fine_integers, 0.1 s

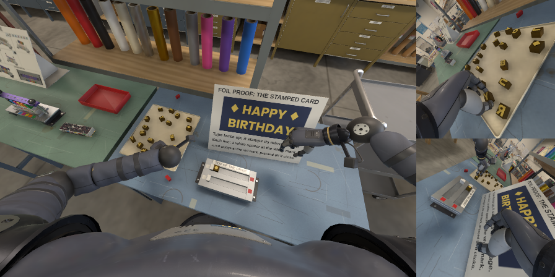R 400 -301 133, 1 5 -100, 34 94 5, 21, tips 15 22 125, 15 72 126, 7 43 74, -10 40 66, -21 39 59. L 419 203 28, 4 4 -100, -69 -72 -5, 11, tips 15 -29 125, 15 -66 126, 6 -44 74, -10 -40 66, -22 -39 59. Base. Camera 118 2 676, 52 2 -85, 3 -100 0
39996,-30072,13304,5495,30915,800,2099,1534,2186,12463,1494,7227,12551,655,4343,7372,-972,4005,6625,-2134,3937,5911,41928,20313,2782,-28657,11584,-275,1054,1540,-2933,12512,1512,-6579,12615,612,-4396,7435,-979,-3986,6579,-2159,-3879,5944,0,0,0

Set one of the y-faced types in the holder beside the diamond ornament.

40005,-30068,13303,5495,30916,800,2112,1527,2206,12461,1483,7199,12550,652,4353,7393,-975,4011,6640,-2133,3970,5909,41929,20327,2750,-28657,11583,-269,0,1640,-4733,11912,1811,-4779,12015,612,-4394,7132,-979,-3986,6278,-2059,-3979,5744,0,-1,0
